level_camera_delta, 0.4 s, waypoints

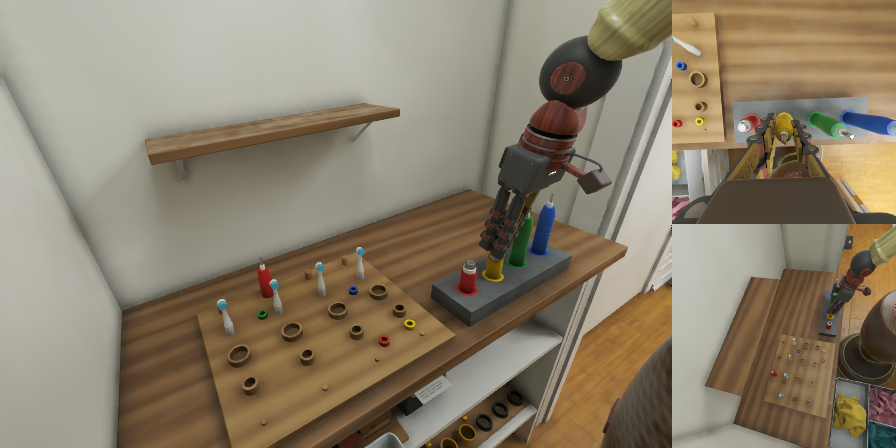R 270 318 494, -10 98 18, 87 0 50, 24. Base. Camera 432, -3 47 88, 100 7 0

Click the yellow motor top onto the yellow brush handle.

R500507500500500500476 B500500500
